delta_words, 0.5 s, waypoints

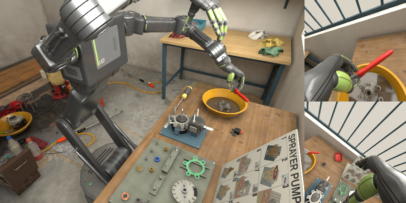R 151 192 608, 0 100 0, 87 0 -49, 96, tips 15 -12 123, 21 106 124, 4 106 125, -13 107 122, -28 104 102. L 397 542 815, 2 98 -20, -100 1 -5, 6, tips 14 -41 123, 22 -63 125, 2 -61 124, -11 -43 56, -22 -42 51. Base. Camera 1476, -1 60 80, 100 2 0

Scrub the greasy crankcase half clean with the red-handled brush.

R away 1 tipaway 0 L left 68 down 22 near 29 tipnear 38 ccw 9 tipright 5 close 6t501466481i498522491m503518490r501501501l501500500 B500500500
